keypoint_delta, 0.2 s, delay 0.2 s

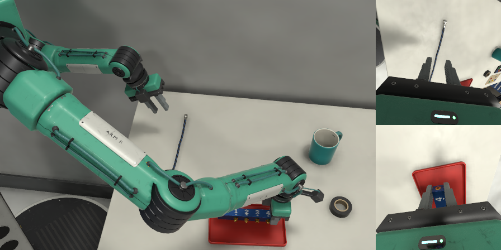R 228 1161 638, -3 100 0, -6 0 -100, 25. L -101 1079 979, 43 90 -4, 89 -44 -11, 30. Camera 1214, -1 77 64, 100 1 0

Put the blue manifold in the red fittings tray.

R499523497500499474503499523 L500500500
